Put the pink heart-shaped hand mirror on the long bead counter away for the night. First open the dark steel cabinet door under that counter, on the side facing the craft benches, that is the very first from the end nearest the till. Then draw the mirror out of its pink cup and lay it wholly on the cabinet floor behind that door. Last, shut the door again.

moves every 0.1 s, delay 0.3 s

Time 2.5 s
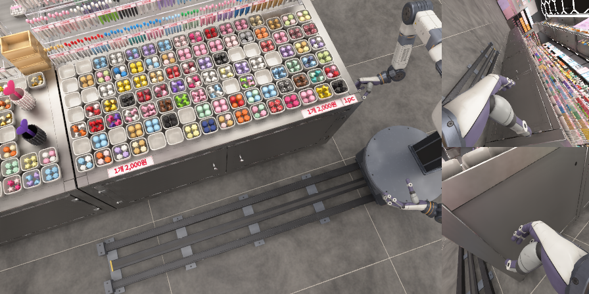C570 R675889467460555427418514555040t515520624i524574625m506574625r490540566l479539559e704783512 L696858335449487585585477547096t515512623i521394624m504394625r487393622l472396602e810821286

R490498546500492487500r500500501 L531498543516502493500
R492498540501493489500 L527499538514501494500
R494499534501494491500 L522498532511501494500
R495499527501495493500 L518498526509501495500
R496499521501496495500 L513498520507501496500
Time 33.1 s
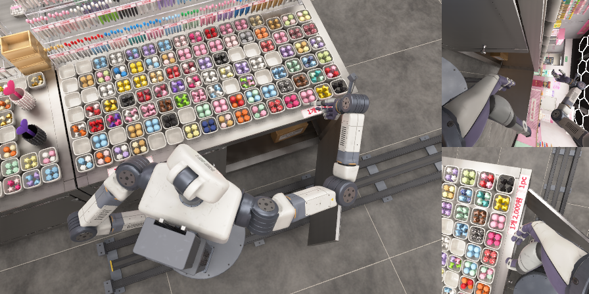C570 R596807406425559529565574516042t515518625i523577626m506572625r490540566l479539560e606798315 L481856322592462495473444421096t515512623i521394624m504394625r487393622l472396602e366817285

Ri495513497m501492471
Rm501499490
Rm500500496
Rt500499500m500500498
B499501503
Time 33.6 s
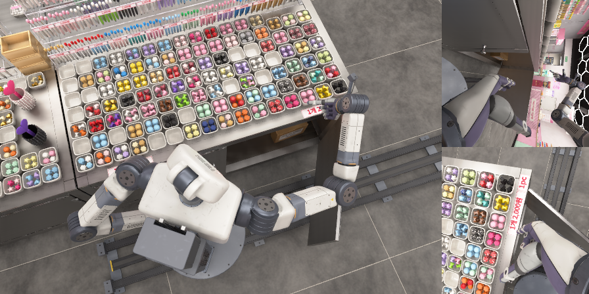C570 R596807406425559529565574516071t515489623i515606624m506543577r490540566l479539560e606798315 L481856322592462495473444421096t515512623i521394624m504394625r487393622l472396602e366817285

B496505510
B492511520
B487518532
B483524542
B480530551
B478536559
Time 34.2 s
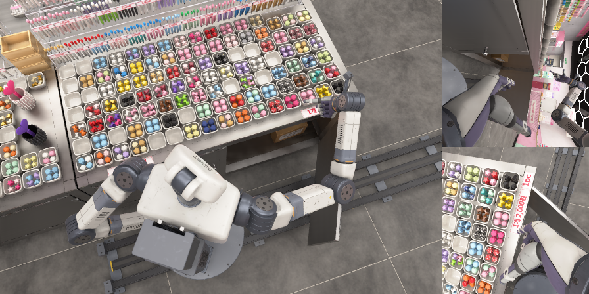C570 R588807410424559526564575519072t515488623i515605624m506543575r490540566l479539560e599798321 L476856321593462499477444420096t515512623i521394624m504394625r487393622l472396602e361817277

B477541566
B477546572
B478550576
B480553578
B483556579
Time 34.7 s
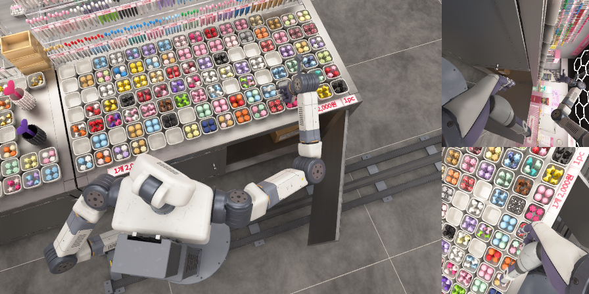C570 R538807426420559509558575532072t515488623i515605624m506543575r490540566l479539560e566798343 L448856315591462519494444417096t515512623i521394624m504394625r487393622l472396602e344817246

B487556578
B490555577
B494552573
B498547567
B500543561
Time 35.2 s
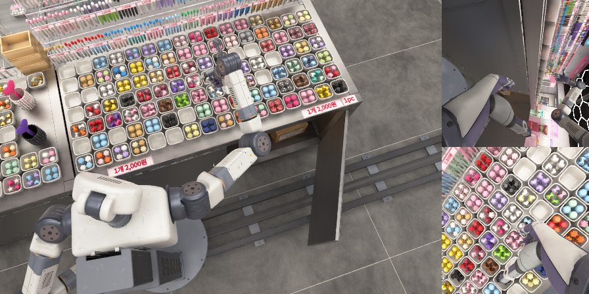C570 R462807437421559485547575548072t515488623i515605624m506543575r490540566l479539560e513798366 L408856304581462545519444419096t515512623i521394624m504394625r487393622l472396602e329817209

B501537552
B503530544
B504522534
B502516525
B501509513
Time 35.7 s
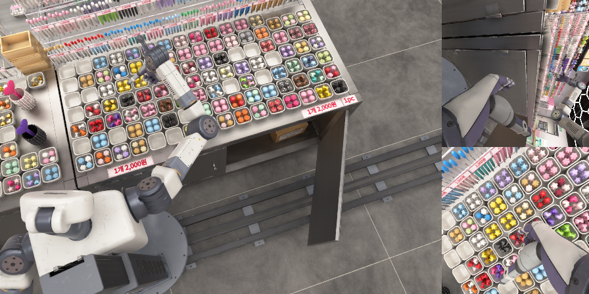C570 R400806435427559467534574557072t515488623i515605624m506543575r490540566l479539560e469798378 L378856294568462562537444426096t515512623i521394624m504394625r487393622l472396602e324817185

hold
hold
hold
hold
hold
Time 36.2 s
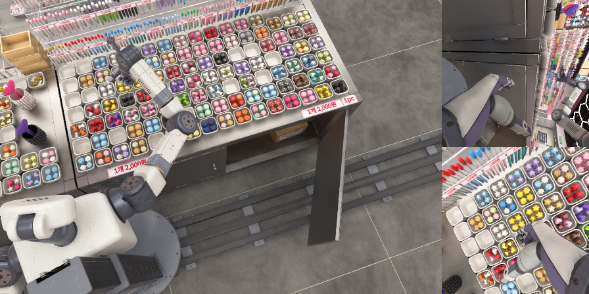C570 R383807433429559463531574559072t515488623i515605624m506543575r490540566l479539560e459798380 L371856291564462566541444428096t515512623i521394624m504394625r487393622l472396602e323817180

hold
hold
hold
R490499499501502501500t500512502i500490502
R479498498503504502500t500513502i500488502
R467497497505505503500t500514501i500488501
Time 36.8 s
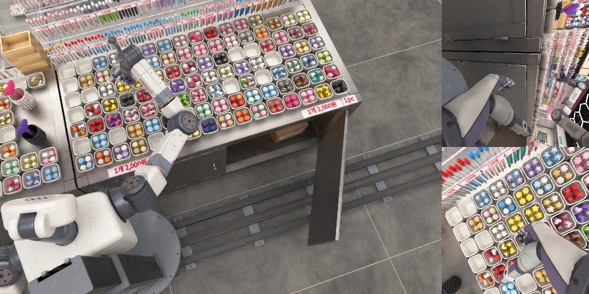C570 R384807433428559463531574559072t515488623i515605624m506543575r490540566l479539560e459798380 L371856291564462566541444428096t515512623i521394624m504394625r487393622l472396602e323817180

R460496496506506504500i500495499
R453495495509506504500
R447495493511506505500i500495499
R444495492514505504500t500501498i500491499
R444497491516504504500t500508499i500490499
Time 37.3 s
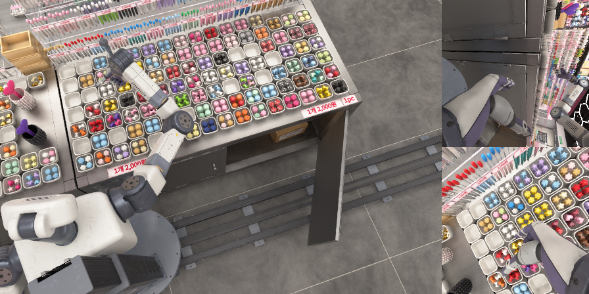C570 R370805432423558473532571562048t515504627i515590626m506543575r490540566l479539560e452801382 L371856291564462566541444428096t515512623i521394624m504394625r487393622l472396602e323817180

R444497491518502503500t500510500i500489500
R444499490519500502500t500511500i500489500
R444499489520499500500t500511500i500495500e466503501
R443501489520497500500t500509500i500495500e465501500
R444502490521496499500t500502499i500495499e464501498
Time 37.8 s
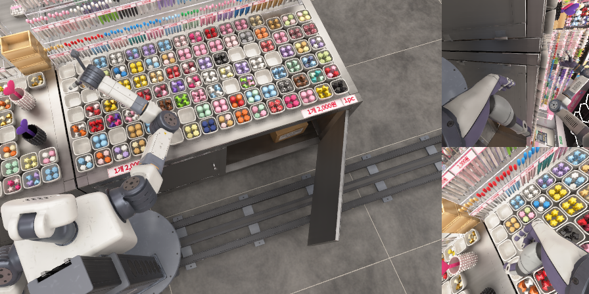C570 R341803429419558493532554577034t515512624i515577625m506543575r490540566l479539560e435805383 L371856291564462566541444428096t515512623i521394624m504394625r487393622l472396602e323817180

R445504491520495498500t501514497i502480496m500500497r500500498l500500498e463502496
R447505492519494498500t500504499i500496499m500500499r500500499l500500499e464501495
R450506493517493499500t501516497i501488497m500500498r500500498l500500498e467500494
R456506495514494499500t500495501i499511502m500500502r500500501l500500501e471499494
R461507497510495499500i499509502e473498494
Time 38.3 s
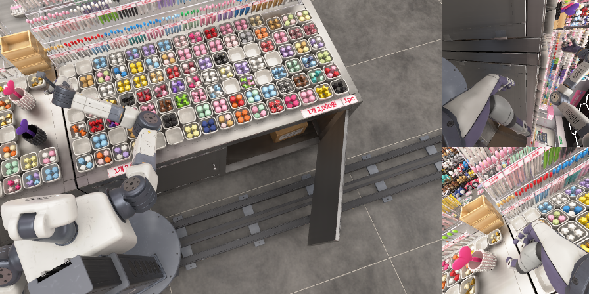C570 R315804425420559508528526592018t515522624i516566624m506543574r490540566l479539559e420805382 L371856291564462566541444428096t515512623i521394624m504394625r487393622l472396602e323817180

R467507499507495500500
R472505500506496500500
R479505500504497500500t500499501
R484504500503498501500
R492503501
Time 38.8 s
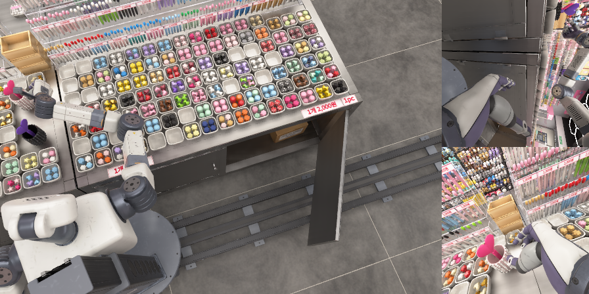C570 R292807423420558512517504598019t515524624i515570625m506543574r490540566l478539559e403804379 L371856291564462566541444428096t515512623i521394624m504394625r487393622l472396602e323817180

hold
hold
hold
hold
R500500500
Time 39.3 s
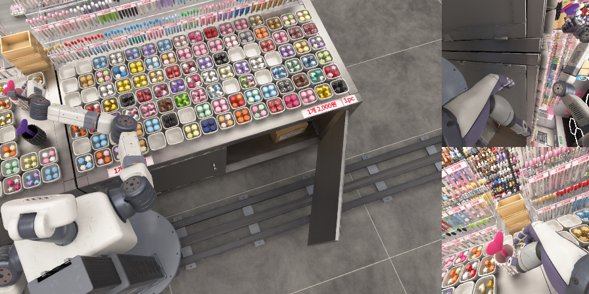C570 R286809423419557512515500599019t515523625i515570625m506543574r490540566l478539560e400804378 L371856291564462566541444428096t515512623i521394624m504394625r487393622l472396602e323817180

R499500500
R494504503
R488509506500499500500
R483513507500498500500
R481514506500498500500
R482513505
R483512504
R486509502
